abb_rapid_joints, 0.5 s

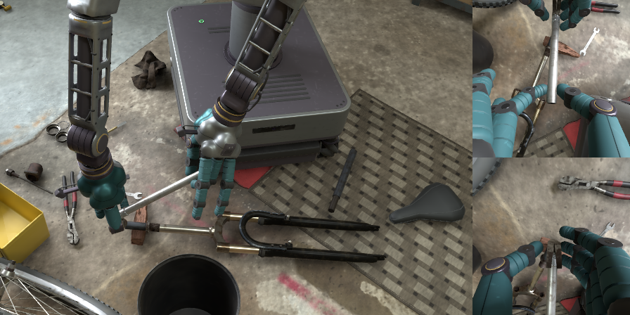R joints 47 109 -8 35 -12 25 137, 498 -515 123, -1 7 -100, -99 -17 0, 36, tips 0 -33 232, 37 29 234, 0 31 234, -37 30 235. L joints -18 116 -3 67 -18 -8 47, 466 -275 227, 7 -36 -93, -99 -17 -1, 15, tips 0 25 231, 37 -130 230, 0 -18 234, -37 -124 232. Torso joints 22. Camera 1372 -420 1402, -62 18 -76, 20 98 7
T_ROB_R: MoveAbsJ [47.1,109.2,-7.5,35.4,-11.9,24.7,137.0], vmax, fine, tool0;
T_ROB_R: g_MoveTo 35.6;
T_ROB_R: Set_thumb [0.0,-33.0,231.8];
T_ROB_R: Set_index [36.8,29.5,234.1];
T_ROB_R: Set_middle [0.0,30.9,234.5];
T_ROB_R: Set_ring [-36.8,30.0,234.9];
T_ROB_L: MoveAbsJ [-18.5,116.2,-2.9,67.4,-17.9,-8.4,46.7], vmax, fine, tool0;
T_ROB_L: g_MoveTo 15.0;
T_ROB_L: Set_thumb [0.0,25.0,231.1];
T_ROB_L: Set_index [36.8,-130.5,230.5];
T_ROB_L: Set_middle [0.0,-18.3,234.0];
T_ROB_L: Set_ring [-36.8,-124.1,232.1];
Set_torso [22.1];

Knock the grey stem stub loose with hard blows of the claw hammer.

T_ROB_R: MoveAbsJ [47.1,109.1,-7.5,35.9,-11.9,24.2,137.0], vmax, fine, tool0;
T_ROB_R: g_MoveTo 21.5;
T_ROB_R: Set_thumb [0.0,-21.2,227.8];
T_ROB_R: Set_index [36.9,23.5,233.0];
T_ROB_R: Set_middle [0.0,24.2,232.9];
T_ROB_R: Set_ring [-36.9,22.4,232.9];
T_ROB_L: MoveAbsJ [-18.3,116.1,-2.8,67.6,-18.0,-8.5,46.6], vmax, fine, tool0;
T_ROB_L: g_MoveTo 0.5;
T_ROB_L: Set_thumb [0.0,6.8,223.9];
T_ROB_L: Set_index [36.9,-130.4,230.6];
T_ROB_L: Set_middle [0.0,8.2,221.4];
T_ROB_L: Set_ring [-36.9,-124.6,232.2];
